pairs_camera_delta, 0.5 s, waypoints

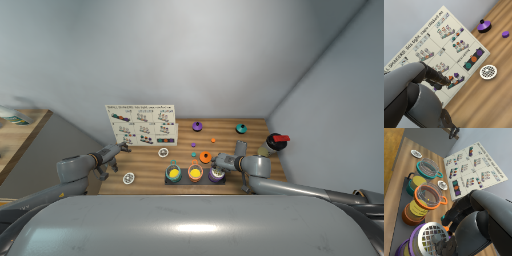R 138 201 647, -2 51 86, -87 -44 23, 25, tips 17 26 123, 25 68 125, 6 67 124, -13 40 66. L -351 154 641, -1 53 85, -27 81 -51, 94, tips 17 10 123, 28 -99 126, 6 -103 124, -13 -40 67. Base. Head 0 58. Camera 1650, 0 -53 -85

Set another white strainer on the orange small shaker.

R: position x=+21 y=-1 z=-6 rotation rx=+0.0 ry=+0.4 rz=+0.6 thumb thumb_x=+0 thumb_y=+0 thumb_z=+0 index index_x=+0 index_y=+1 index_z=+0 middle middle_x=+0 middle_y=-1 middle_z=-1 ring ring_x=+0 ring_y=+1 ring_z=-1 | L: position x=+14 y=-4 z=+14 rotation rx=+0.0 ry=-0.8 rz=-1.3 grip=-14 thumb thumb_x=+0 thumb_y=-10 thumb_z=+1 index index_x=+0 index_y=+5 index_z=-1 middle middle_x=+0 middle_y=+10 middle_z=+0 ring ring_x=+0 ring_y=+0 ring_z=-1 | base forward=+0 left=+0 turn_left=+0.0
